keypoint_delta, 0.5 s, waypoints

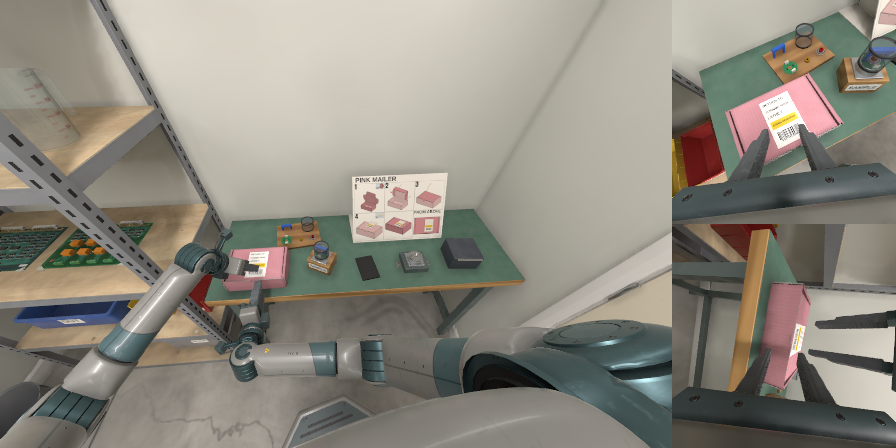R -270 740 380, -18 35 92, -7 -94 34, 48. L -318 692 450, 12 86 49, 97 0 -25, 54. Base. Head -18 46. Camera 1636, 0 72 69, 100 0 0

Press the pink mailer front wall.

R553448473502519494499477507 L450423461517499496486499504 B500500500
